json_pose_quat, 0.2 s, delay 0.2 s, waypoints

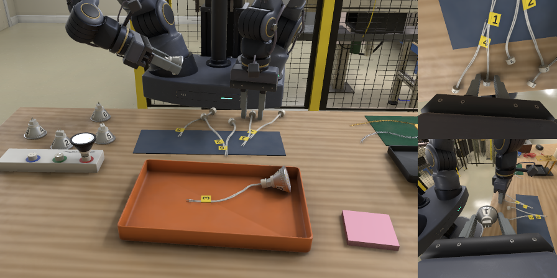R 416 -41 132, -36 79 -50, 91 42 0, 48. L 405 157 13, 0 0 -100, -5 -100 0, 30. Camera 1336 219 450, -86 -16 -48, -18 98 0
{"right": {"position": [0.416, -0.041, 0.132], "rotation": [0.420, -0.466, -0.730, -0.271], "gripper": 0.048}, "left": {"position": [0.405, 0.157, 0.013], "rotation": [0.000, 1.000, -0.024, -0.001], "gripper": 0.030}}

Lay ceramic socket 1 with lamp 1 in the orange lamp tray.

{"right": {"rotation": [0.421, -0.468, -0.730, -0.267], "gripper": 0.038}, "left": {"position": [0.405, 0.157, 0.014], "rotation": [0.000, 1.000, -0.029, 0.000], "gripper": 0.000}}
